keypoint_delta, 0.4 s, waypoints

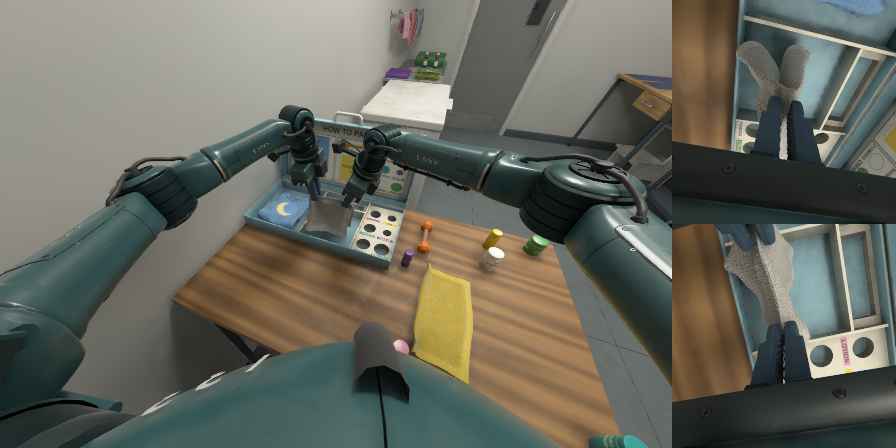R 30 396 483, -31 93 22, 37 -9 92, 4. L -56 394 512, 14 99 4, 37 -9 92, 8. Base. Head 8 45. Camera 555, 0 71 71, 100 0 0

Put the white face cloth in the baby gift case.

R498517493499500498496502490 L498516495495502490499500499 B500500500 E501500
